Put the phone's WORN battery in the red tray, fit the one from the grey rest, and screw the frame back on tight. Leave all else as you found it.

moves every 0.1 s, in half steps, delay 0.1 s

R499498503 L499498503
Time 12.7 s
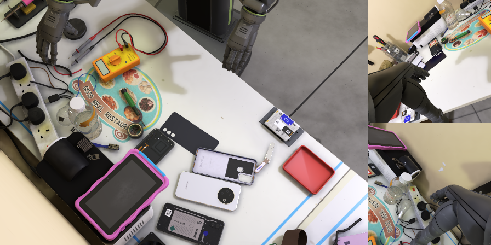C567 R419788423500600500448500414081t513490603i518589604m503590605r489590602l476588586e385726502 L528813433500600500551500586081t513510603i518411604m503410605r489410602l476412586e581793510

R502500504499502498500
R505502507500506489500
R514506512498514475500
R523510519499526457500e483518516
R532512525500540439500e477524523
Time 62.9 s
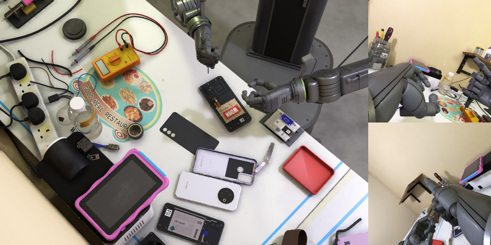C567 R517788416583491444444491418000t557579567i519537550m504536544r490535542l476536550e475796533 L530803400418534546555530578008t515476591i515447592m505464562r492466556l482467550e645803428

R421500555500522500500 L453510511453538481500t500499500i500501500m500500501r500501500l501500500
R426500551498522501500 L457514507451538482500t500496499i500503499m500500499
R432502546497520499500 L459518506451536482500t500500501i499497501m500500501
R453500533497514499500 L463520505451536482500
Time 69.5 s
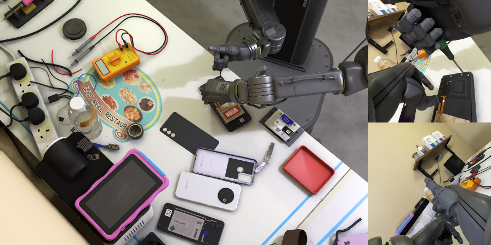C567 R516810415464491407408491537000t557579567i519537550m504536544r490535542l476536550e532817517 L512836411481598507592521468006t512474604i513448606m505464563r492466556l482467550e614795412

R500508504502500499500
R499514507504500498500
R499516507
R498512505
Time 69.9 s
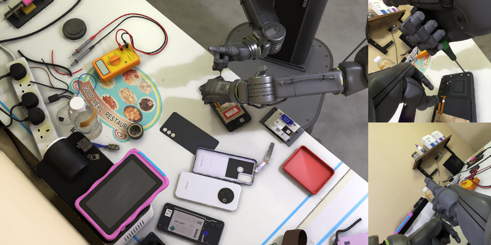C567 R515812416464493407407491537000t557579567i519537550m504536544r490535542l476536550e532817518 L512836411481598507592521468006t512474604i513448606m505464563r492466556l482467550e614795412

R499506503
hold
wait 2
R501502502
R499506503
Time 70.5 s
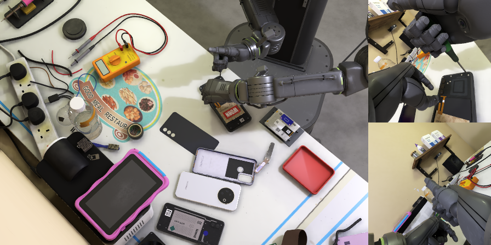C567 R515813416464493407407491537000t557579567i519537550m504536544r490535542l476536550e532817518 L512836411481598507592521468006t512474604i513448606m505464563r492466556l482467550e614795412

R498510501
R498508501
R501506502
Rr499501498
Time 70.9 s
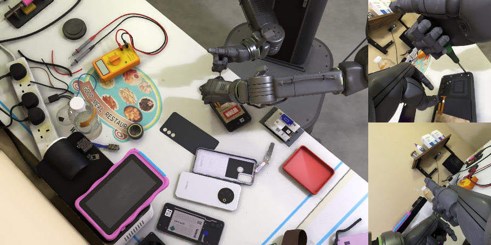C567 R515814416464493407407491537000t557579567i519537550m504536544r490535542l476536550e532817518 L513836411481598507592521468006t512474604i513448606m505464563r492466556l482467550e614795412

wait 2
R499500503
R499496503
R499494503
R501494502
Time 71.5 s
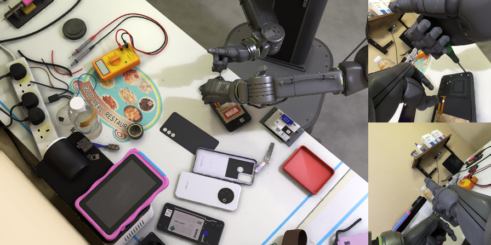C567 R515813416464494407407491537000t557579567i519537550m504535544r489535541l476536550e532817518 L512837411481598507592521468006t512474604i513448606m505464563r492466556l482467550e614795412

R503492503
hold
hold
R501500502
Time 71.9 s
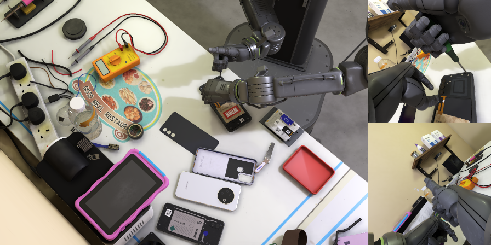C567 R515813416464493407407491537000t557579567i519537550m504535544r489535541l476536550e532817518 L512836411481598507592521468006t512474604i513448606m505464563r492466556l482467550e614795412

R501502502
R501504502
R501506502
R500506500
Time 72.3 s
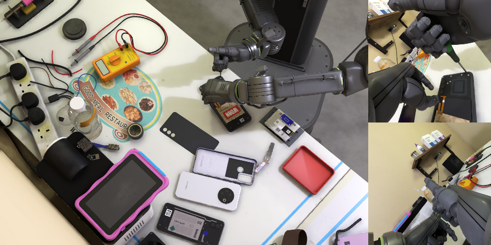C567 R515813416464493407407491537000t557579567i519537550m504535544r489535541l476536550e532817518 L512836411481598507592521468006t512474604i513448606m505464563r492466556l482467550e614795412

hold
hold
R501502502l500500499
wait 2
R501504502l500500498
hold
R503504503500492500500
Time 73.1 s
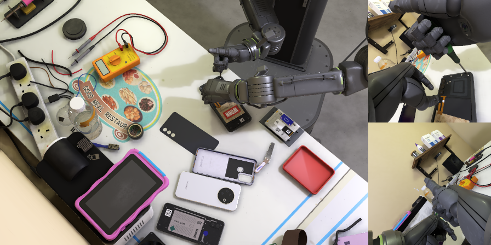C567 R515814416464494407407491537000t557579567i519537550m504535544r489535541l476535549e532817518 L513836411481598507592521468006t512474604i513448606m505464563r492466556l482467550e614795412

R507504501499480498500
R510504502497468499500
R514504503497460499500
R515502505498456501500r500502498
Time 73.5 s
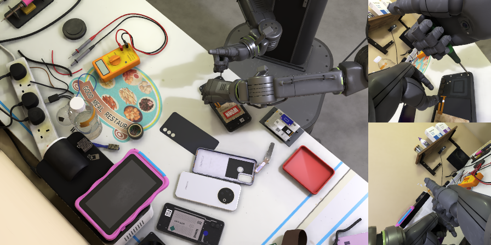C567 R517814415478494403403491522000t557579567i519537550m504535544r489535541l476535549e526816522 L513836411481598507592521468006t512474604i513448606m505464563r492466556l482467550e614795412

R518502506498454501500
R516502506498452501500
R516502506497452499500e411486526
R516502508497452499500
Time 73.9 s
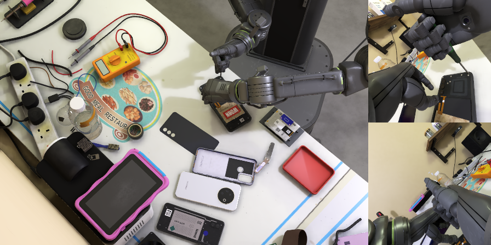C567 R521814416506494400401491495000t557579567i519537550m504535544r490535541l476535549e514815528 L513836411481598507592521468006t512474604i513448606m505464563r492466556l482467550e614795412

R515504511498452501500
R515504511498450501500
R514504512500450500500
R514504512500450500500
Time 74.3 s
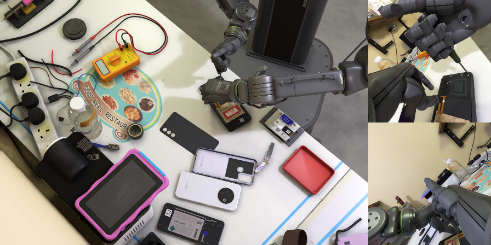C567 R525814417533494406406491467000t557579567i519537550m504535544r490535541l476535549e499811531 L513836411481598507592521468006t512474604i513448606m505464563r492466556l482467550e614795412

R512504514499452498500
R512504514499452498500
R511504515500452500500
R509504516500452500500
